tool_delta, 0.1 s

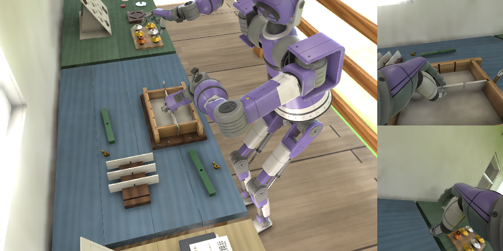R -185 723 1438, -56 83 2, -75 -52 41, 67, tips 15 6 124, 23 88 125, 6 88 125, -10 40 66. L -81 900 1064, -20 88 43, 91 1 41, 10, tips 14 -33 124, 24 -56 127, 7 -59 125, -10 -38 63. Base. Camera 946, 0 69 73, 100 0 0

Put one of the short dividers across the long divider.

R500500500500500500501t500500500i500500500m500500500r500500500 L507500487500500500512t501505500i500491499m500494500r500498502 B500500500
